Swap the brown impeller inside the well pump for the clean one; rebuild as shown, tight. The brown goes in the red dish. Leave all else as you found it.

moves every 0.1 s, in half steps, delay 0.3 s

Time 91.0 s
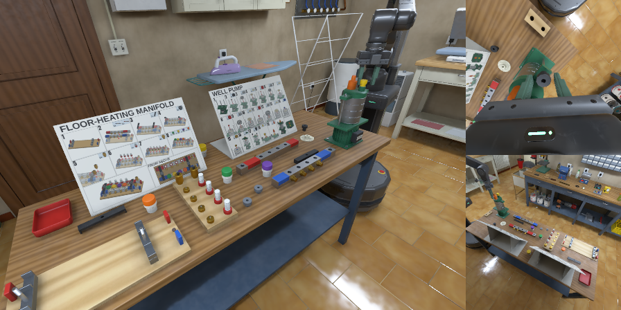C532 R639565493500600500598500480043e689460557

R501498502498492501500
R501498502500454500500
R501498502500412500500
R501498502500394500500
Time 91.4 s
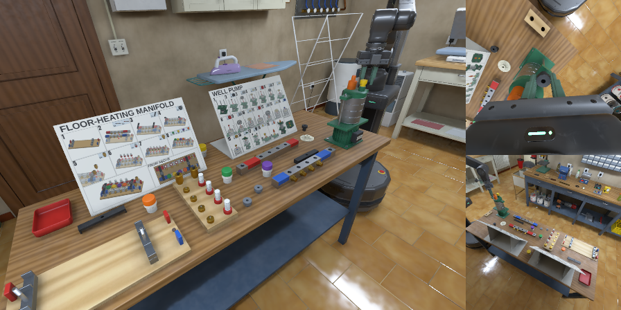C532 R639565494500600500598500480027e689460557

R501498502500392500500
R501498502500392500500
R501498502500390500500
R501496502500390500500
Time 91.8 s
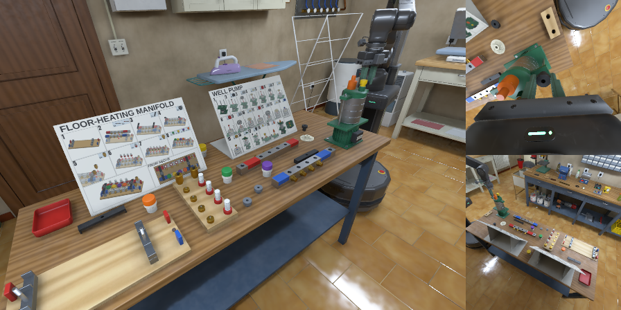C532 R639565494500600500594500533027e689460557

R501496502500390500500
R501496502500390500500
R501496504500390500500
R501496504500392500500
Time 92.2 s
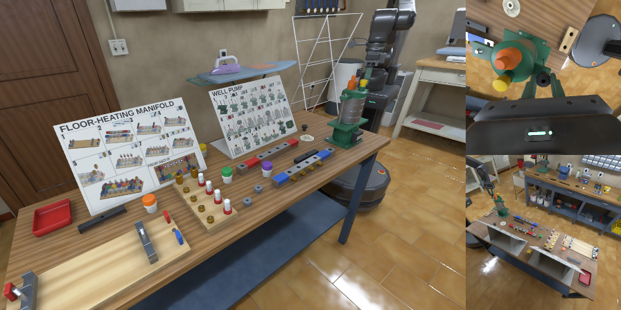C532 R639565494500600500549500587027e689460557

R501496504500392500500
R501496502500390500500
R501496502500390500500
R501494502500390500500
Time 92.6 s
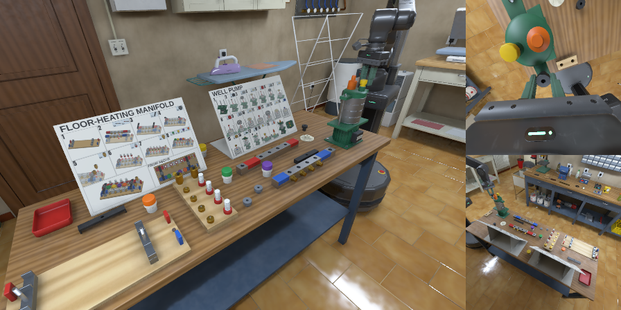C532 R639565494500600500460500591027e689460557

R501494502500390500500
R501494504500390500500
R501494504500392500500
R501494504500392500500
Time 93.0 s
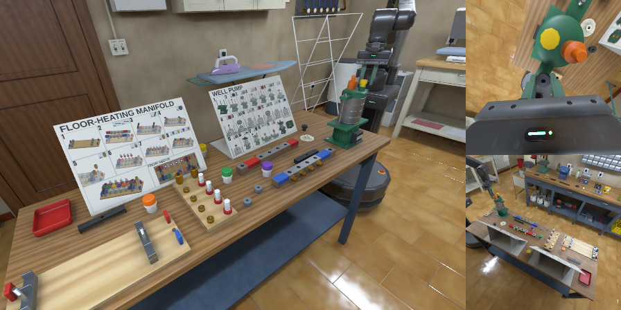C532 R639565494500600500405500532027e689460557

R501494504500398500500
R501494502500436500500
R501494502500478500500
R501496502500496500500
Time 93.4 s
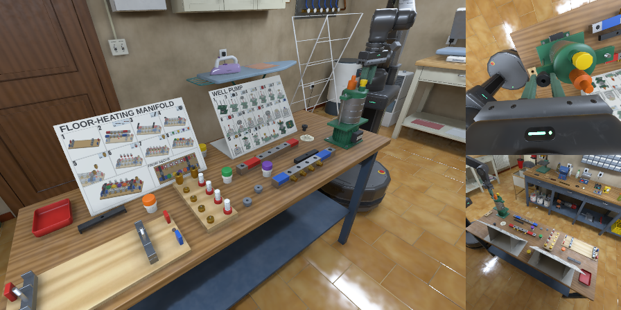C532 R639564494500600500412500453027e689460557

hold
hold
R496480508
R491464516500502500500
